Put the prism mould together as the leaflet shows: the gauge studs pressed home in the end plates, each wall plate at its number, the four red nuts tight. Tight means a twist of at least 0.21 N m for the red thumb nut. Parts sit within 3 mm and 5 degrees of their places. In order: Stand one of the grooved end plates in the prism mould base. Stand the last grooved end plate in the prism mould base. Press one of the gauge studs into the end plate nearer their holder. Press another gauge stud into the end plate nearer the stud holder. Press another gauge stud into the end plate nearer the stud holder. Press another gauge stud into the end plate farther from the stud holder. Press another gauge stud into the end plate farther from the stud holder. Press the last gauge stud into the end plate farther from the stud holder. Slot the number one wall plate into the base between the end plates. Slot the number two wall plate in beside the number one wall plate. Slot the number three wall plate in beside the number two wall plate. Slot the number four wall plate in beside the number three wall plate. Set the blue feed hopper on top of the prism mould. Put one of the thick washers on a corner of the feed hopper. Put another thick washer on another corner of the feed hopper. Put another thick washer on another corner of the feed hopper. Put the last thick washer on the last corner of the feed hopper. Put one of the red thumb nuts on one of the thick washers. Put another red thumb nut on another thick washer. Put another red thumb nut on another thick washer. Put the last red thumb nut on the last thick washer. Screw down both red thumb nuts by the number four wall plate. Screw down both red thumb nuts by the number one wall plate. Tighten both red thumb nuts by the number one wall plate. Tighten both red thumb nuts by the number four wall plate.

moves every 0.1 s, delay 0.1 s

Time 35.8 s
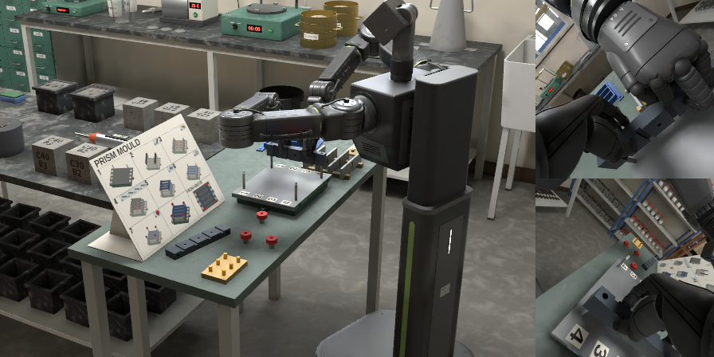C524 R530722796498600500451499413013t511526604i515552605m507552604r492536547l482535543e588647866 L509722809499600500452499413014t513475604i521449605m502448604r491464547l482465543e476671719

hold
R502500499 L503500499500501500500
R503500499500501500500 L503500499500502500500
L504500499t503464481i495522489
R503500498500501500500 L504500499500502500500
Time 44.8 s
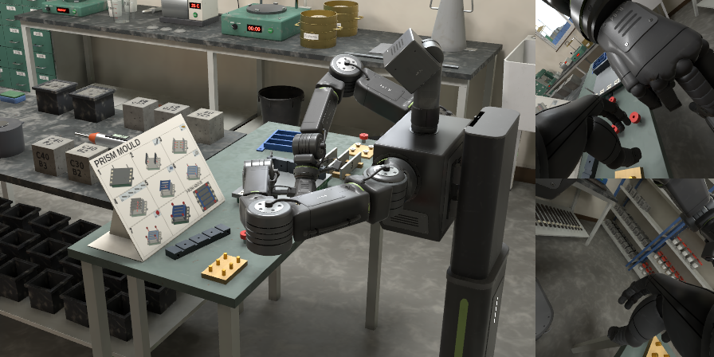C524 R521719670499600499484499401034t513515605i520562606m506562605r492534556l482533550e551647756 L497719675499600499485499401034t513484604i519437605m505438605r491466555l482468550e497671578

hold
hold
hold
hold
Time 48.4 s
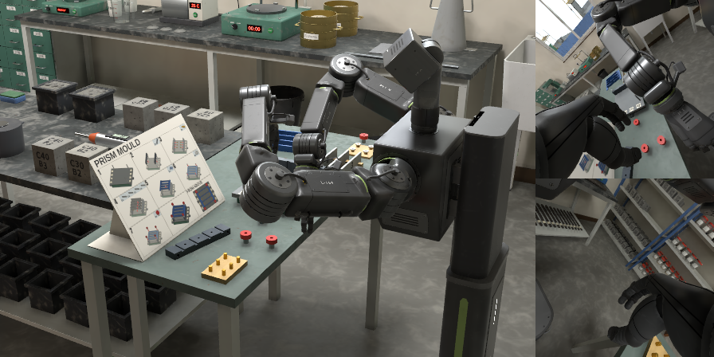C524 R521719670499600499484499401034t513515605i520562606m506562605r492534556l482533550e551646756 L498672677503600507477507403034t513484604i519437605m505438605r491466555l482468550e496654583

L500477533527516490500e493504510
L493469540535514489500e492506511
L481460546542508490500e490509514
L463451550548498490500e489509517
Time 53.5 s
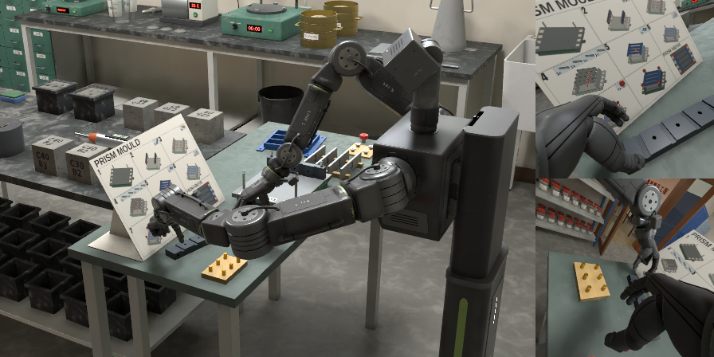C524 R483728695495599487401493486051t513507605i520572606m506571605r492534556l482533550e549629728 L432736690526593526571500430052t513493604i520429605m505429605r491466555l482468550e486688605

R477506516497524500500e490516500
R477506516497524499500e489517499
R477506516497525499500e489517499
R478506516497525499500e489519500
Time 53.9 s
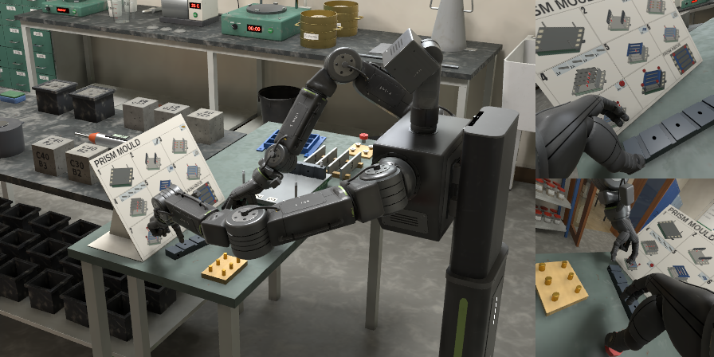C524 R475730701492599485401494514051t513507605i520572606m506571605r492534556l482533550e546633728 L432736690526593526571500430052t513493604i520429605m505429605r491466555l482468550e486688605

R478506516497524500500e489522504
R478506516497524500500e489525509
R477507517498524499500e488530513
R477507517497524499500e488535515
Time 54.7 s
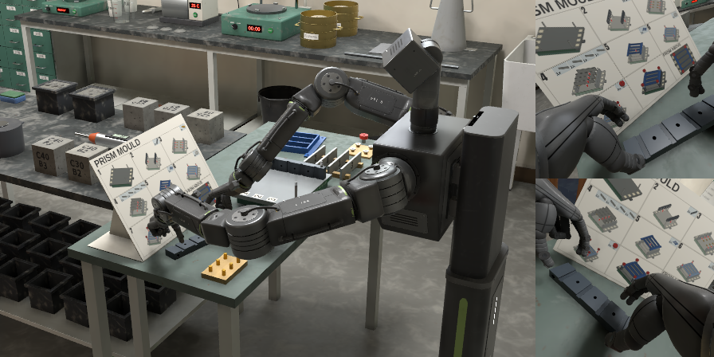C524 R459735712486598485423499564051t513507605i520572606m506571605r492534556l482533550e539651734 L432736690526593526571500430052t513493604i520429605m505429605r491466555l482468550e486688605

R495501506
hold
hold
hold
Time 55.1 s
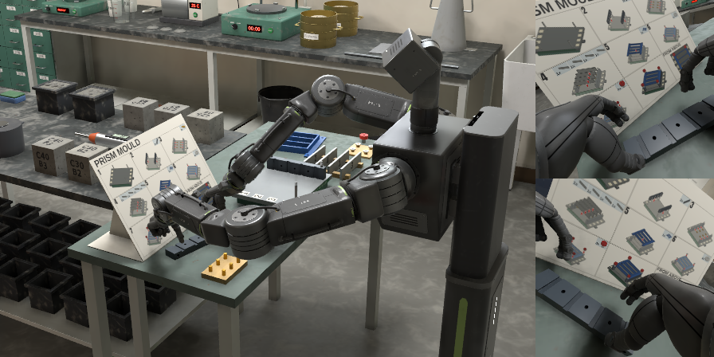C524 R457736714485598486429500570051t513507605i520572606m506571605r492534556l482533550e538654734 L432736690526593526571500430052t513493604i520429605m505429605r491466555l482468550e486688605

hold
R501506500e498511503 L501506499
R502514501499501500500e498519507 L500513498
R502523501e496529508 L500522498
R502528501t500504500i500498500m500497500e498531508 L501527499500500499500t500496500i500503500m500503500
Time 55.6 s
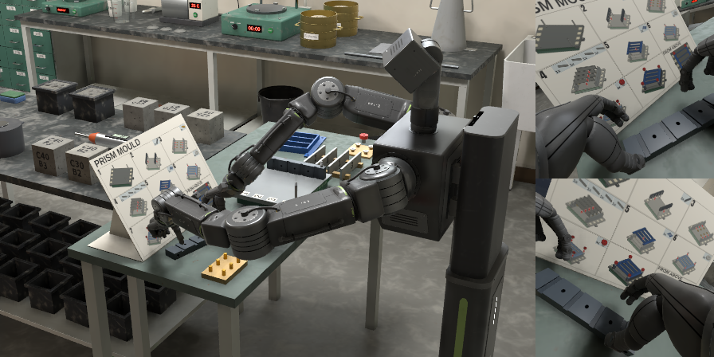C524 R457738714485598485429500571051t513507605i520572606m506571605r492534556l482533550e538659736 L432739689526593527571500429052t513493604i520429605m505429605r491466555l482468550e487690606

R501525500t500506500i500496500m500495500e497529504 L503525501t500494500i500505500m500505500
R500519499m500495500e499524503 L504518502t500494500
R500511499t500505500i500496500m500495500 L504510502t500495500i500505500m500505500
Rt500504500i500495500m500495500 L503504501t500496500i500505500m500505500
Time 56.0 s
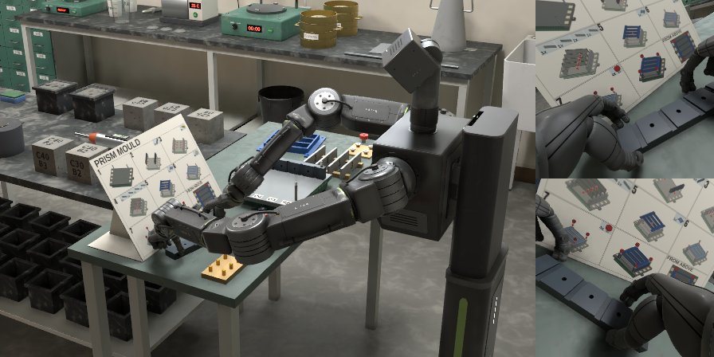C524 R456746714485598485429500571042t513512605i520568606m506566605r492534556l482533550e537667737 L432747689527593527571500429042t513487604i520433605m505433605r491466555l482468550e487693607

Rt500504500i500495500m500495500 Lt500496500i500505500m500505500
Rt500499500i500494500m499500500 Lt500501500i501500500m500505500
Ri500494500 Lt500493499i500504499m500503499
Rt500508499i500496499m500496499r500500499 Lt501478495i499511498m500509497r500500498l500499498
Rt502525494i499490497m500488496r500500498l500500498 Lt503465488i498518496m500515494l501500498
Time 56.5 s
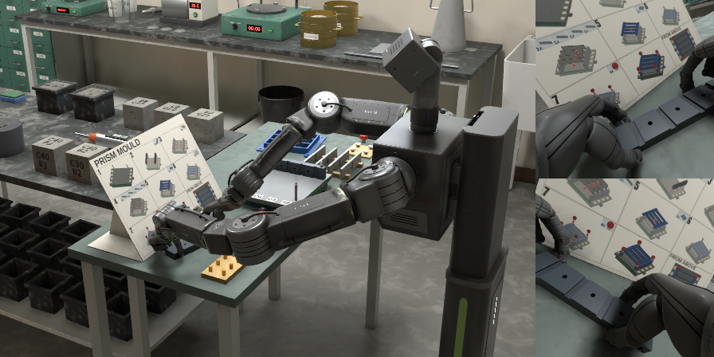C524 R456747714485598485429500571038t513512605i520563606m505564605r492534556l482533550e537667737 L433747690527593527571500429036t513485604i520436605m505438605r491466555l482468550e487693607

Rt503537487i498483495m500483494r500500497 Lt504463486i498519495m499516494r500500497l501500498
R502496500t504538485i498481494m499482493 L501496500t504463485i498521494m499518493l501499498
R502491500i498480494m499481493r500500498l500500498e501499503 L501491500r500500498l501500498
R502482500r500500498e503497508 L501482500r500500498l500500498
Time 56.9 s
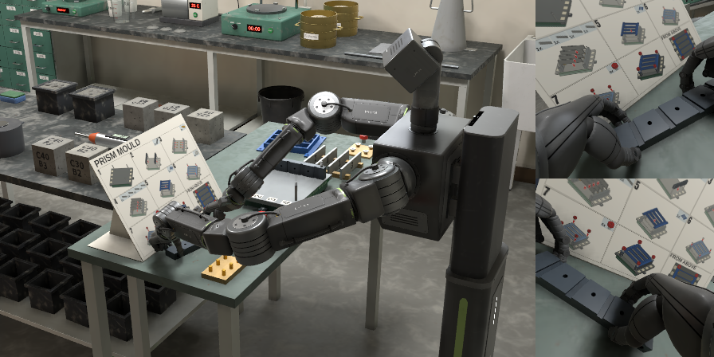C524 R456747714485598485429500571034t513516604i520563605m505563605r492534553l482533548e537667738 L433747690527593527571500429033t512483604i520437605m505438605r491466552l482467547e487693607

R502470501r500500498l501500498e505497514 L502470500r500500498l500500498
R503459501r500500498l501501498e507496518 L503459500
R503452501e508494518 L503452500r500499498l500499498
R502446502t504537485r500500498l500500498 L502449500
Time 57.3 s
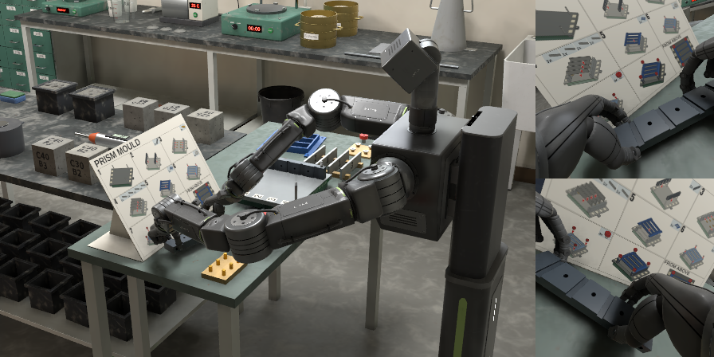C524 R456738713485598485429500571034t513516604i520562605m504562605r492534551l483534545e539665743 L433738690527593527571500430033t512483604i520437605m505438605r492467550l482467545e486688605

R502446502 L501449500
R502448501r499500498l500500499 L501450499t505463485r500499498l500499499
R503452501 L502452499
R503458500 L502458499e498481501
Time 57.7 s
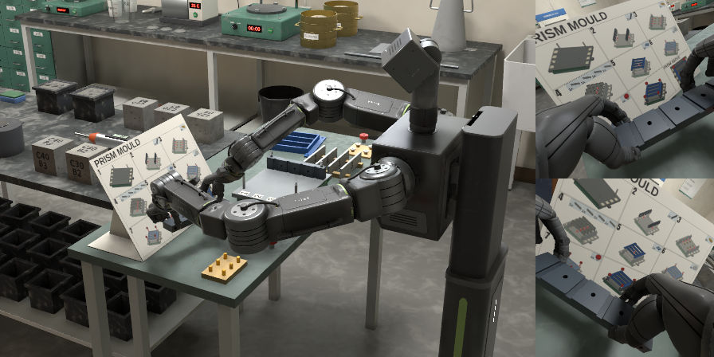C524 R456722714485598485429500571034t513516604i520562605m504562605r492534549l482533544e541659746 L432722690527593527571500430033t512483604i520437605m505438605r492465548l482465543e486682604

R503467501 L502467500
R503478501r500501499l500501499 L501478499
R502487501
hold
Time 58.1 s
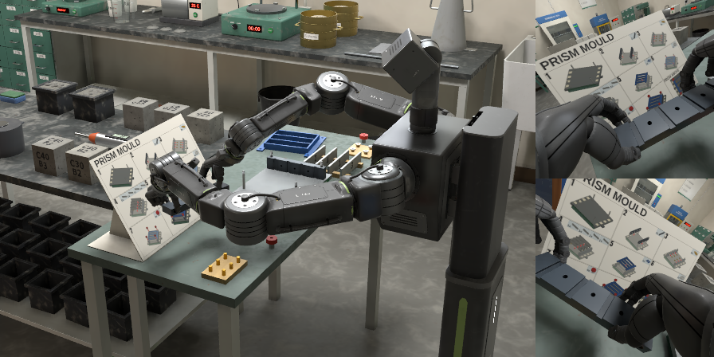C524 R456713714485598485429500571034t513516604i520562605m504562605r491534548l482534543e542655746 L433713690527593527571500429033t512483604i520437605m505438605r492465547l482465543e485678603

hold
L502497500
hold
hold
B502494500
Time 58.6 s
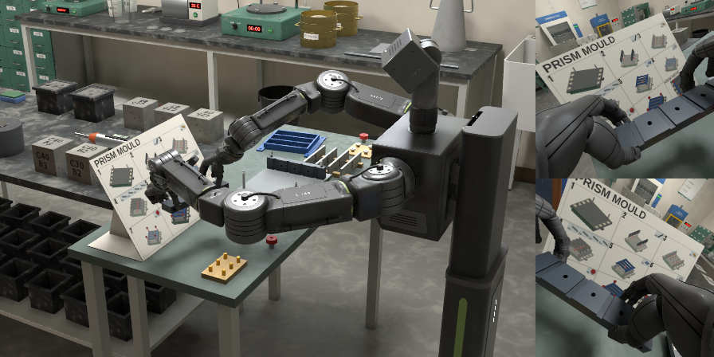C524 R456712714485598485429500571034t513516604i520562605m504562605r491535547l482535543e543655746 L433712690527593527571500429033t512483604i520437605m505438605r492465547l482465543e485678604

B505482500
B508470500
Lt506463484r500499499 B510459499
B513450499
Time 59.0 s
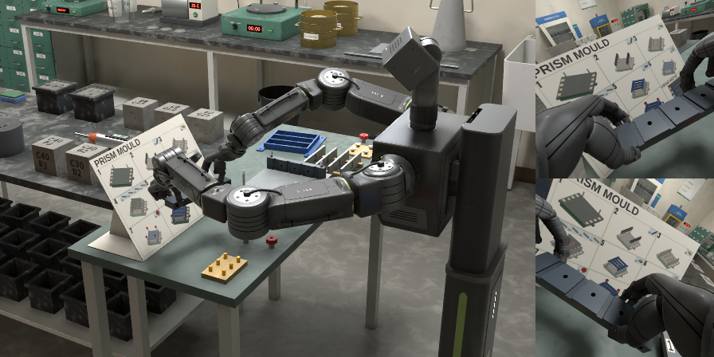C524 R458712722485598485429500571034t513516604i520562605m504562605r491535547l482535543e544655753 L435713698527592527571500429033t512483604i520437605m505438605r492465547l482465543e487678611

B515443499
B516439500
B516438500
B516439499
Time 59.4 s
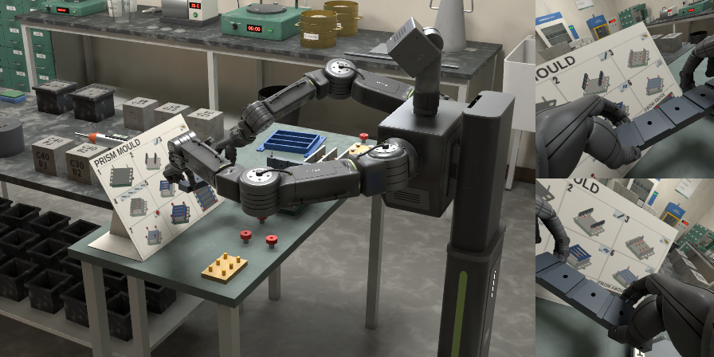C524 R466712751485598485429500571034t513516604i520562605m504562605r491535547l482535543e552655783 L442712727527593526571500429033t513483604i520437605m505438605r492464547l482465543e495678641

B515443499
B513450499
B510460500
B508471500
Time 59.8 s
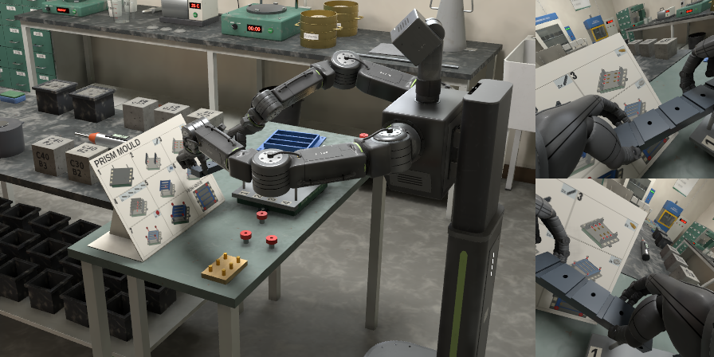C524 R472712774485598484430501571034t513516604i520562605m504562605r491535547l482535543e558655805 L448712750527593526571499429033t513483604i520437605m505438605r492464547l482465543e500678663

B505483500
hold
hold
hold
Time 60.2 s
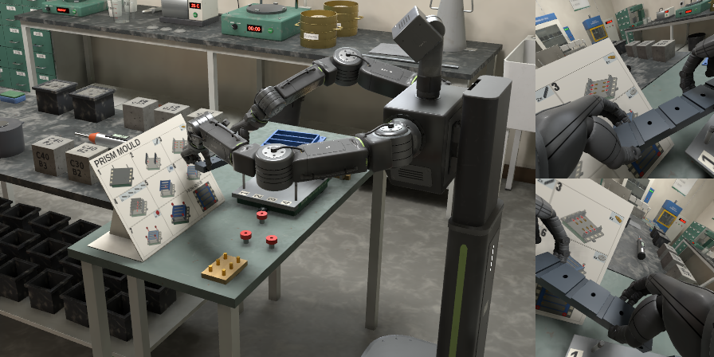C524 R473712778485598485430500571034t513516604i520562605m504562605r491535547l482535543e559655810 L449712754527593526570500429033t513483604i520437605m505438605r492464547l482465543e501678667

hold
hold
R503491502 L503492502
R504486500 L503488500
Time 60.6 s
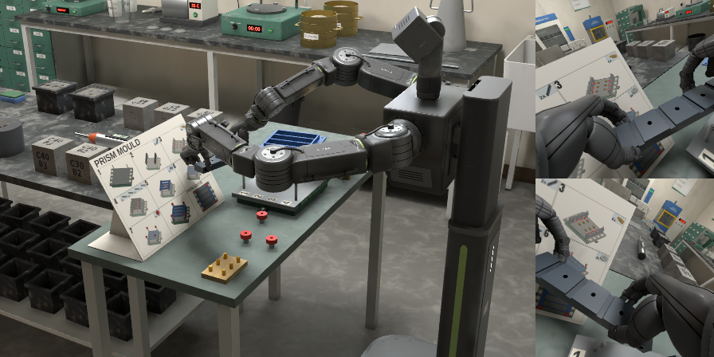C524 R473712778485598485430501571034t513516604i520562605m504562605r491535547l482535543e559655810 L449712754527593526570500429033t513483604i520437605m505438605r492464547l482465543e501678667

R508482500500499500500 L508484499500499500500
R514483503500497500500 L516484500500498500500
R525491507500495500500 L529491502500495500500
R535500510500493501500 L542501503500493500500
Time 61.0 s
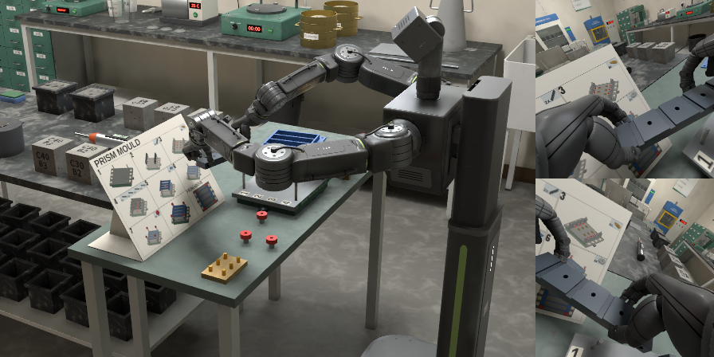C524 R476708778486598484428501569034t513516604i520562605m504562605r491535547l482535543e561652813 L452708754526593527572500431033t513483604i520437605m505438605r492464547l482465543e502676665

R545510512500492501500 L553511504500491500500
R550517513500491500500e526500537 L559518504500490500500
R553522514500490500500e528501536 L563522505500490500500
R554523514500489499500 L564524505500490500500
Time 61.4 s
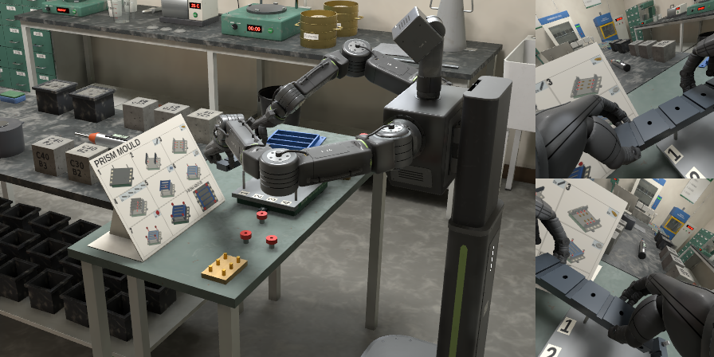C524 R491713782486598484421499562034t513516604i520562605m504562605r491535547l482535543e570652825 L470714755522593530579500439033t513483604i520437605m505438605r492464547l482465543e505677657

R553524514500489499500 L564524506500490499500
R551524513499490499500 L561524506500490499500
R543526511499492499500 L552525505500492499500
R534526509500494500500e517515518 L541527504500494499500e498512506
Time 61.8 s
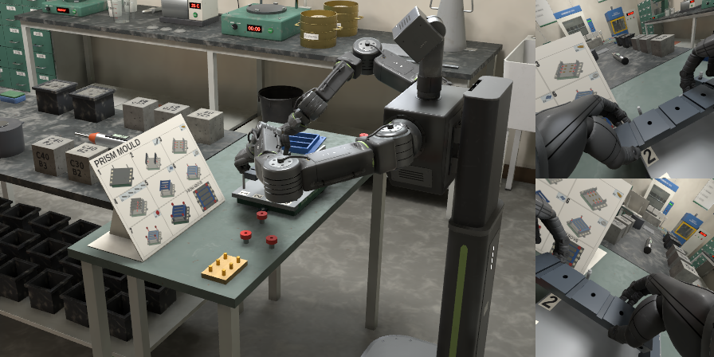C524 R507722786489598482415500552034t513516604i520562605m504562605r491535547l482535543e580655836 L489722758519593532586500449033t513483604i520437605m505438605r492464547l482465543e506681655

R522527505500496500500e508516510 L527528502
R512528502e502517506 L515528501500498500500
R506525501e497517501 L507526500
R503521500e496515500 L503522499
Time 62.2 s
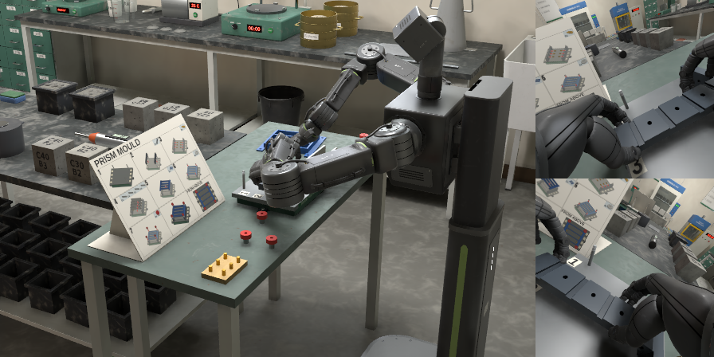C524 R512731788489598481413500549034t512516604i520562605m504562605r491535547l482535543e582659839 L496731758518593533587500451033t513483604i520437605m505438605r492464547l482465543e506684656

R502514500e495509497 L502515499
R502509500 L502510500t505471490i499516496m500514495
Lt502490498i500506499m500505499
Lt500501500i500499500m500499500
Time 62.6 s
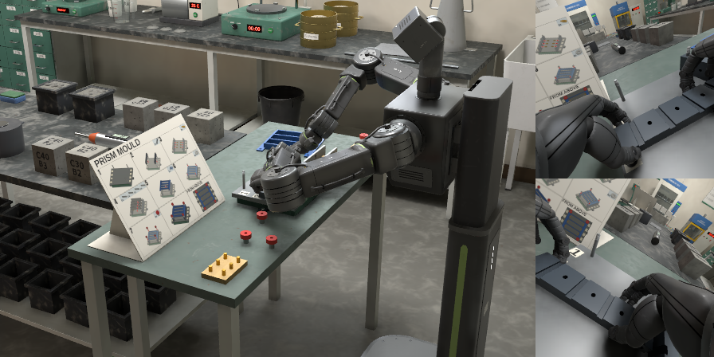C524 R512737788490598481413500549034t512516604i520562605m504562605r491535547l482535543e581663839 L496737758518593533587500451034t513484604i520436605m505438605r492464547l482465543e506687657

Lt500501500m500498500
Lt500501500i500498500m500497500
Lt500502500i500498500m500497500
Lt500506499i500495500m500494500r500501501l500500501
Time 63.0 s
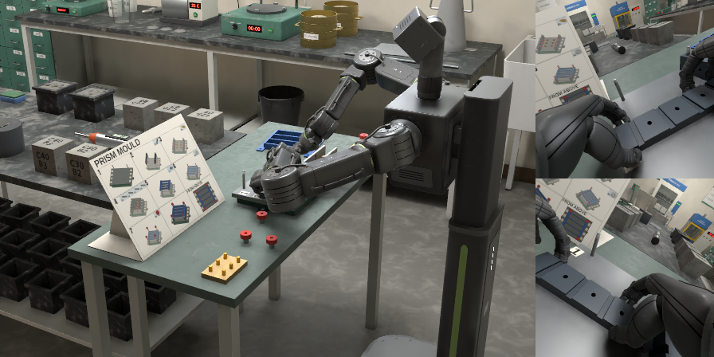C524 R512737788490598481413500549034t512516604i520562605m504563605r491535547l482535543e581663839 L496737758518593533587500451039t513486604i520434605m505435605r492464547l482465543e506687657

Lt500509500i500492500m500492500l500500502
Lt500506500i500495500m500495500r500500504l500501503
Lt500502500i500499500m500499500r500501504l501502505
L501498499i500502500r500501506l500501503
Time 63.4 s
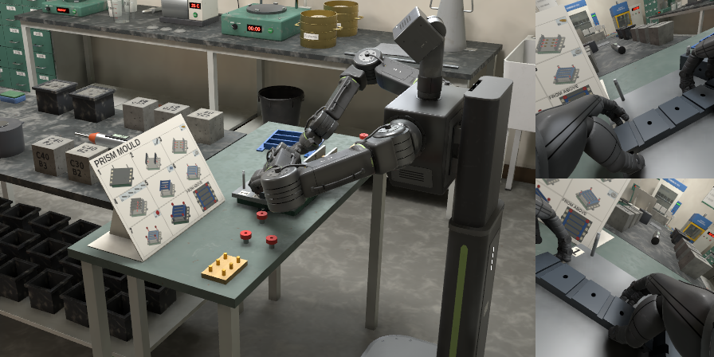C524 R512737788490598481413500549034t512516604i520562605m504562605r491535547l482535543e581663839 L496737758518593533587500451052t513493604i520428605m505429605r492465550l482466546e506687657

L501494499t500499500l500500502
L502489499r500500504l500500501
L503483500500503501500r500500502l500500501
R501498500500499500500 L504479501499506501500
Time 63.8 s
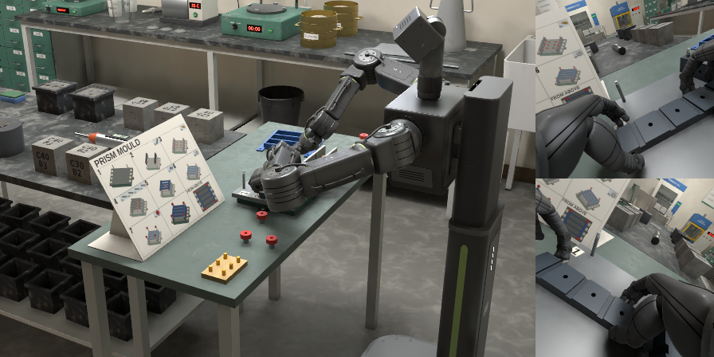C524 R512737788490598481413500549034t512516604i520562605m504562605r491535547l482535543e581663839 L496734758518593533587500451050t513492604i520429605m505430605r492466555l482467549e506686656

R500498500500497500500 L506481502499511503500l501500501
R499497501500494500500 L507485503499516504500
R497497502500489501500 L509491503499521505500
R495497503500485501500 L509494503499523506500
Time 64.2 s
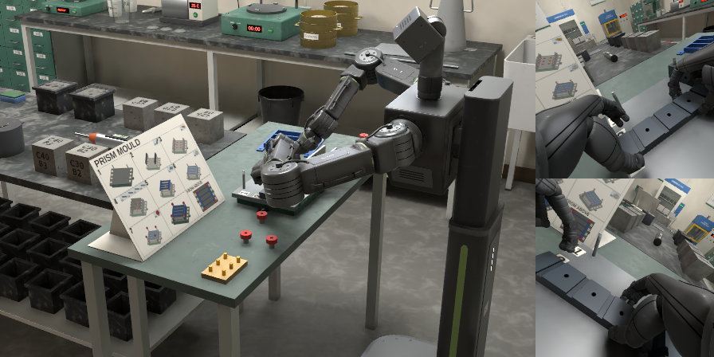C524 R512737788491598480410500544034t513516605i520562605m504562605r491535547l482535543e582663839 L498729759519594528578503438050t513492604i520429605m505430605r492466555l482467549e505683656

R493497504500481501500 L511496503498525507500
R492497505500478500500 L511496504498525507500
R492497504500477500500e502489499 L511497504498525506500e497490505
R492497504500476500500t499538484i498479494m501483493r500501499 L511497504498524506500
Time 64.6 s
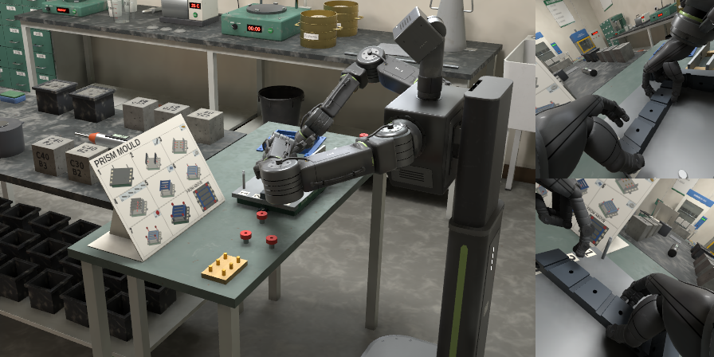C524 R509737789496598479402500522033t517516605i519563605m504561605r491535547l482535543e584661840 L501729760519596520557506418050t513492604i520429605m505430605r492466555l482467549e505681656

R492497503500476501500 L511497503499524506500
R493497503500476501500e498493497 L511497503499525507500
R493497504500477501500t496538484m500484494r500501500e498497498 L511497503499525507500
R494497505500477501500e496503498 L512496504498525507500
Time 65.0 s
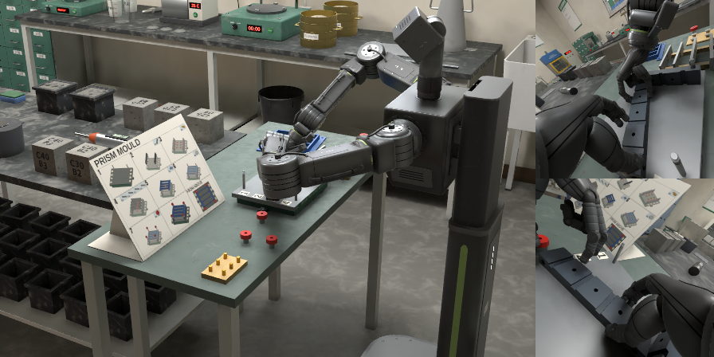C524 R506737790501598479400500495033t517516605i519563605m505561605r492536547l482535543e583659840 L504728761517598514531508405050t513492604i520429605m505430605r492466555l482467549e504678658

R493497504500477501500 L512496504498525506500
R493497503500476501500t495538485 L512497504498525506500
R493497501500476501500 L512497504498525506500
R494497498500475500500 L511497504498525507500
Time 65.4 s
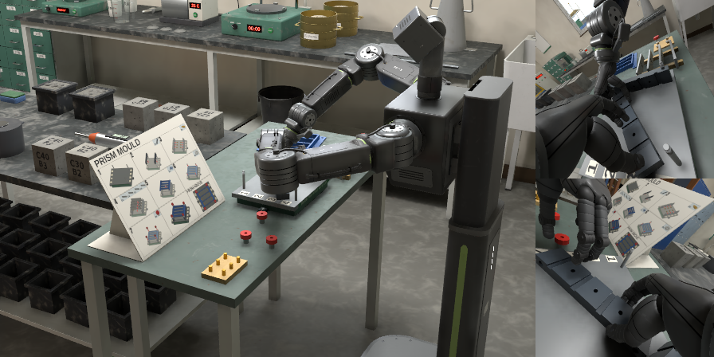C524 R503737792506598480405500470033t516516605i519563605m504561605r492536547l482535543e582662840 L508727762513599507502507400050t513492604i520429605m505430605r492466555l482467549e503677662

R493497496500475500500 L512496504498525507500
R492497493500475501500 L512497503499525507500
R490498489499476501500 L512497503499525506500
R489497485499476501500t497537484m500482493 L511497502499524506500t500496500i500503500m500503500
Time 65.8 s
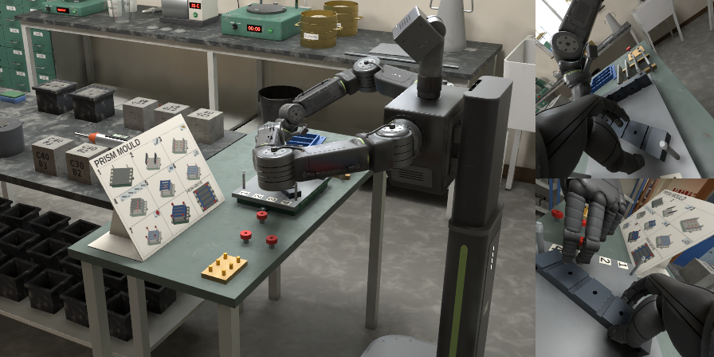C524 R500737790511598482416500445034t514516605i519563605m505562605r492536547l482535543e580673839 L511726763506600503473504404050t513492604i520429605m505430605r492466555l482467549e501678666

R488497481500477501500 L509497501502521504500t500494500i500505500m500505500
R487497479500477501500e473515474 L508498499506517501500i500505500m500505500
R487497477500478501500e472512471 L504500497512511497500t500495500i500505500m500505500
R487497476500479501500i499481495e471511468 L501501494516506493500t500496500i500504500m500504500
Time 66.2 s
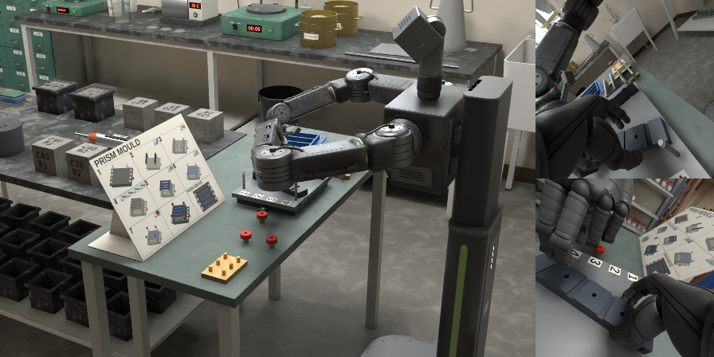C524 R495737784515598486433499426034t510516604i519562605m504562605r492536547l482535543e572678831 L513726763505600507453508412039t513486604i520435605m505435605r492466555l482467549e501680667

R488497477498482502500e477512471 L498502493520502490500t500492499i500504499m500504499r500500499
R490496481496484503500t503537485e480513474 L497502492521500489500t500500501i500502500m500501500r499500500
R494496488492489506500e492515487 L496503492522500488500t500493499i500505499m500504499
R498495495487493508500t506537486m500480492e502518498 L496504492522500488500t500502501i500500501m500500501
